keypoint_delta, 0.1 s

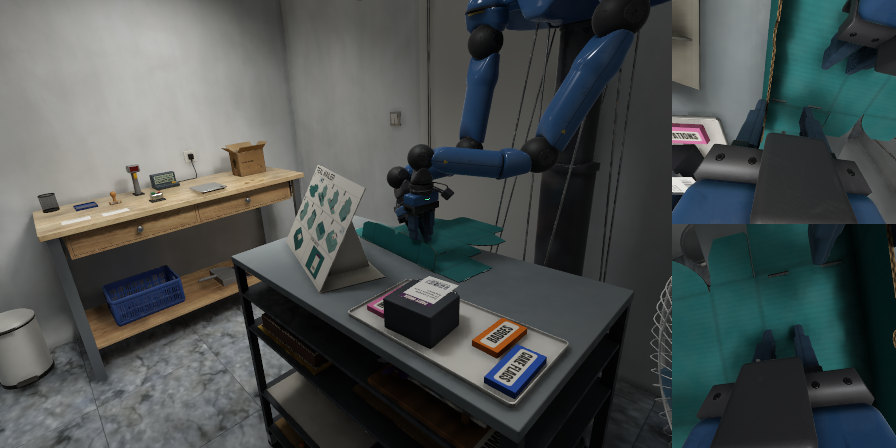R 243 479 1160, 26 85 -45, -86 -1 -51, 30. L 219 416 1059, -1 100 0, 86 1 52, 50. Base. Camera 500, -3 33 94, 100 9 0

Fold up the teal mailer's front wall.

R499512499504500505496500500 L516539511505496501521504512 B499500500
